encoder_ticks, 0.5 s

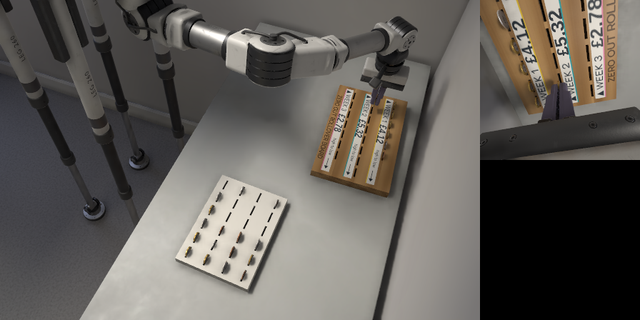R joints 13 99 -104 80 -78 78 144, 779 257 66, 0 0 -100, -98 -18 0, 2. Torso joints 608. Base. Camera 897 -682 978, -30 51 -81, 86 51 0
2198,3174,867,2956,1157,2937,3684,2,608,0,0,2048

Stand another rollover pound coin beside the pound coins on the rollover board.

2195,3158,854,2954,1144,2921,3686,0,608,0,0,2048
